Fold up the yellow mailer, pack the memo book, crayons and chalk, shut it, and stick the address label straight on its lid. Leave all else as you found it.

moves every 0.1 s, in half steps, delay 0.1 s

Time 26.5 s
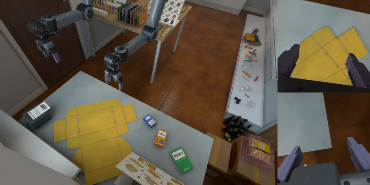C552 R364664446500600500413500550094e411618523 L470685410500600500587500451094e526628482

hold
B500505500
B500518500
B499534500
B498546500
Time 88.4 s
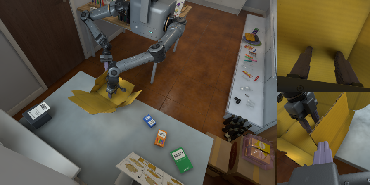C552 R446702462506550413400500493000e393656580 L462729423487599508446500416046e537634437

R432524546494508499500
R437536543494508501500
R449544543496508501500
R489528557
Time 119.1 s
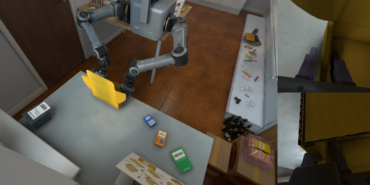C552 R431722433471582450587500450030e407629517 L484722403471582450413500550030e570629426

R508468512 L508466512
R514436523 L514436523e516460499
R517422528 L517424528e515454497
R517428526 L515428525e514454501
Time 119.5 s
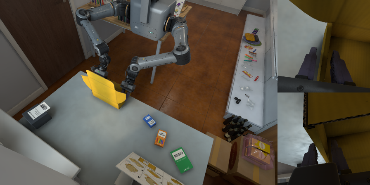C552 R433714435471582450587500450030e406625519 L485714406471582450413499550030e572625426

R511456516 L511456516e506476499
L503484507e500492500
hold
R498500500
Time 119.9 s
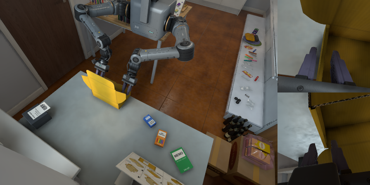C552 R435704439471582450587500451030e405619520 L488704409471582450413500550030e574619426

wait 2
L500500498
hold
R498498500 L498500498
hold
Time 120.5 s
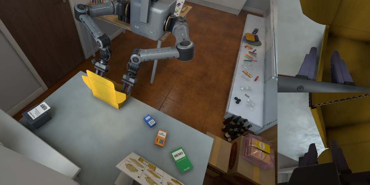C552 R435704439471582450587500450030e405619520 L488704409471582450413500550030e574619426

R500500500 L500500500
hold
R491492515505492495500 L522498490502494498540
R474474538513476484500 L561496471504484499540
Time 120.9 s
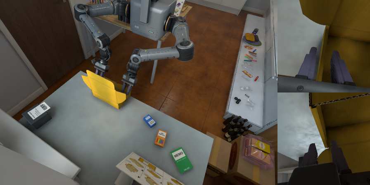C552 R435704439471582450587500450030e405619520 L487704409471582450413500550030e574619426

R463462556517462477500 L585496460506478501540
R460458561517458475500 L592498457508476502540
R461458562519458475500 L594498457508474500540
R460456559519458475500 L594496455508474500540e567492511
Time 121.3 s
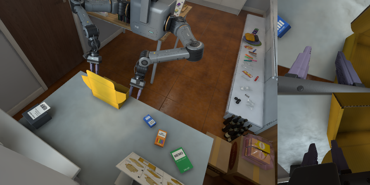C552 R428697449495590456596492472030e394616541 L504703401478584450407497536050e588619426

R458456561519458475500 L595494453508476500529
R457456563519458475500 L594496455508476500500
R468466549516466479500 L594498457506476499500
R486484522 L592496455506476499500
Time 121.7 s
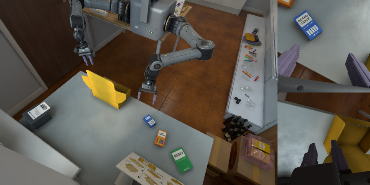C552 R418687464526593474597474503030e390613555 L527702390489588453401496515094e603618429

L595494453508476500500
R502502500 L594494455508476502500e551498522
L594496457506476501500e545498521
L594498457506476499500e539502520
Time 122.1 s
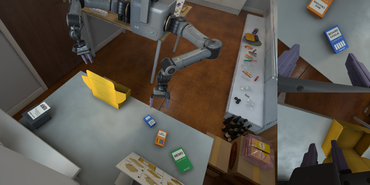C552 R417686466529593477596471506030e390612556 L548701380497590457400495497094e615619433

L592496455508474500500e529502516
L592496455508474500500e522500512
L592494457506476499500e520498512
L594496457506476499500
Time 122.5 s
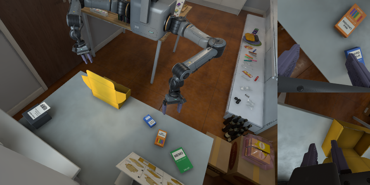C552 R417685466529593477596471506030e390612556 L569701370505592462403496477094e622619437

L594496457508476500500
L594496455508476500500
L592496455506476499500
L592496457506476499500
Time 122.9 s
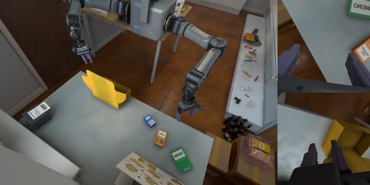C552 R417686466529593477596471506030e390612556 L590700360511595469409497460094e625619439

L592496457506476501500
L592496455506476501500
L572496465504480499500
L532498484502490498500
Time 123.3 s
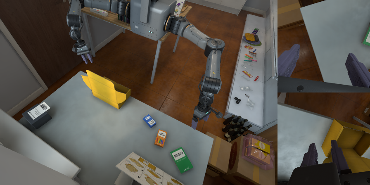C552 R417686466529593477596471506030e390612556 L610699350515596477417499444094e621620436

L504500499
L500500502
hold
B503503497
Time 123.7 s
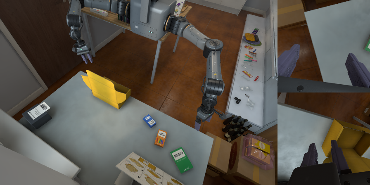C552 R417686466529593477596471506030e390612555 L612699350516596478419500442094e618620435

B509513487
B518525473
B526536462
B531542456
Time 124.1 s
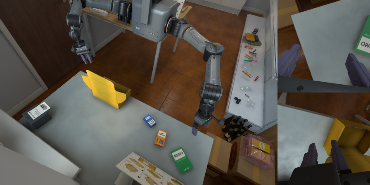C552 R416686465528593475596471501030e393612555 L604699338515596477416500446094e616620425

B531542455
B528537460
B521528469
B512516482
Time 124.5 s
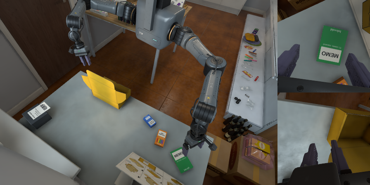C552 R414686459525593472595471489030e404612553 L584698309512596475409500458094e607620394

R499500506
hold
hold
hold
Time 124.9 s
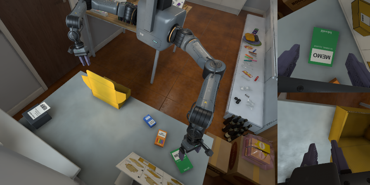C552 R414686459524593472595471487030e406612552 L581699305511596475409500459094e604620387

hold
hold
hold
L500528500
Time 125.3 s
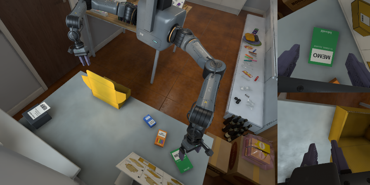C552 R414685459524593471595471487030e406612552 L581699305511596475409500459094e604620388

L498554498
L498564498
L498560500
L500538500
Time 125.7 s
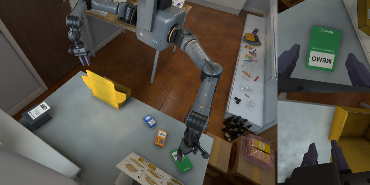C552 R414685459524593472595471487030e406612552 L581710305511596475409500459094e603624387

hold
hold
hold
hold
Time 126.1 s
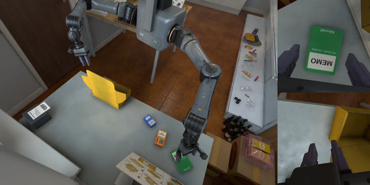C552 R414685459524593471595471487030e406612552 L581713305511596475409500459094e602626387

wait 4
L498534500500502500500
L496566499
L496564501
L496544501
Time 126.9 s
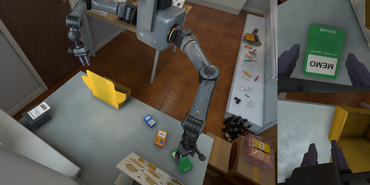C552 R414686459524593471595471487030e406612552 L581720305511596475408500460094e600630386

L498532498
L500526498
L500516500
hold
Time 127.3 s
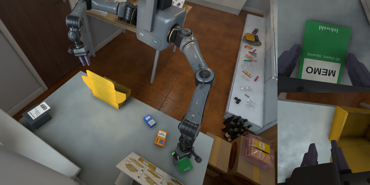C552 R414685459524593471595471487030e406612552 L580728305511596475408500460094e597634386

hold
L500500500500500500481
L500500500
hold
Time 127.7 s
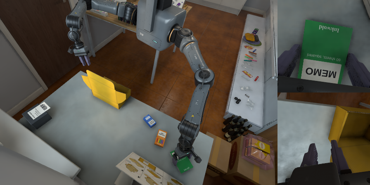C552 R414685459524593471595471487030e406612552 L580729305511596475408500460094e597634386

hold
hold
hold
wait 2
L499454504
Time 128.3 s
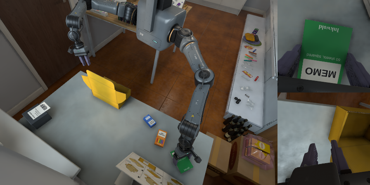C552 R414685459524593471595471487030e406612552 L580729305511596475408500460087e597634386

L493414513
L476422538500508500500
L456454569502514500500e560468516
L444476589502516500500e551478518
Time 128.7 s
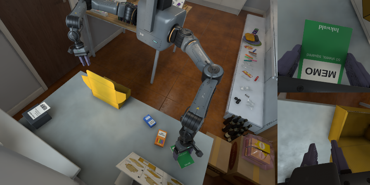C552 R414685458524593471595471487030e406612552 L578716309511596474407500462087e605627388

L441484592500518500500e542486516
L444486591500518500500
L444488591502518500500
L442488590502518500500
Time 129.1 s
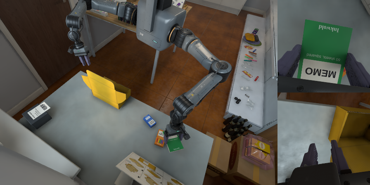C552 R414686459524593471595471487030e406612552 L564711331507596472403500476087e615624391

L442488590502516500500
L442486590502516500500
L442486590502518500500e489490496
L442488590500518500500e475476491
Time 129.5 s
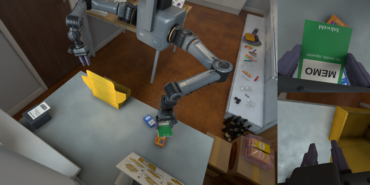C552 R414685459524593471595471487030e406612552 L553708348503596472401500487087e617624392

L441488592500518500500e465464489
L441486592502518500500e458462488
L444486591502516500500e452466487
L444488589502516500500e435460487
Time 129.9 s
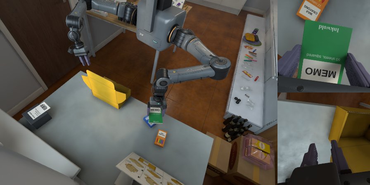C552 R414685459524593471595471487030e406612552 L539705371499596472400500503087e610617390

L442488590500518500500e429458488
L442486589500518500500e422464491
L440488588502518498500e411456497
L431490580502518498500e398458502
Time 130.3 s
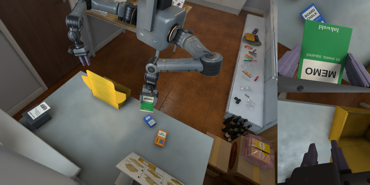C552 R414686459524593472595471487030e406612552 L526702391495596472401500516087e595609387

L421490568500518500500e395472506
L412494556500518500500e396486510
L404500544502518500500e399492517
L399500537502516502500
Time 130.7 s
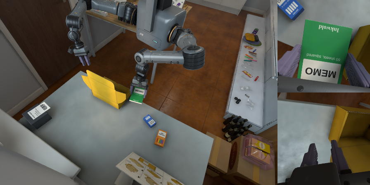C552 R414685459524593472595471487030e406612552 L511701404493596473404501528087e571602388

L398500533500516502500
L398502531500518500500
L398502533500518500500
L398500533500518502500
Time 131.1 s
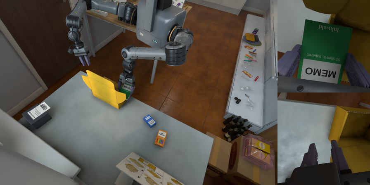C552 R414685459524593472595471487030e406612552 L486702413489596475409501541087e551602394

L404500530500516502500e429502539
L441500519
hold
hold
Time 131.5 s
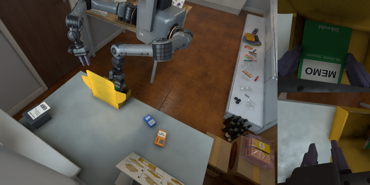C552 R413685459524593472595471487030e406612552 L469702419487596476413500549087e536603402

hold
hold
L498498500500502500500
L498522498
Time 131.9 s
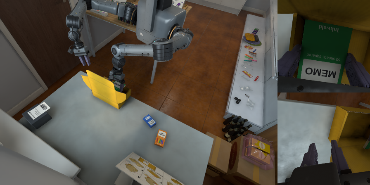C552 R414685459524593471595471487030e406612552 L470702418486596476413500549087e536603401

L499564494
L499594496
L498600498
L500584500
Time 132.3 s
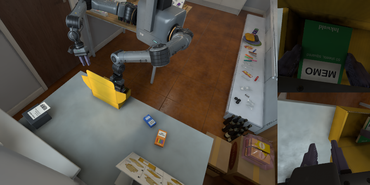C552 R414686459524593471595471487030e406612552 L469714417486596476413500550087e534611401

L500556500
L500530500500500500510e491516504
L500512500e495502503
hold
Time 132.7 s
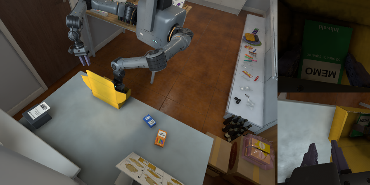C552 R414685459524593471595471487030e406612552 L469728417486596476413500550087e531620402

hold
hold
hold
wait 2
L505454507
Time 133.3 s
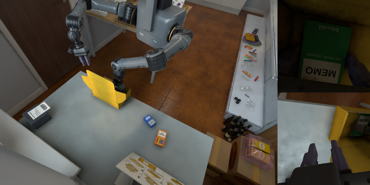C552 R414685459524593471595471487030e406612552 L469728417486596476413500550094e531620402

L509408514
L513392515
L523400509500500500490e529432498
L553432490500498500500
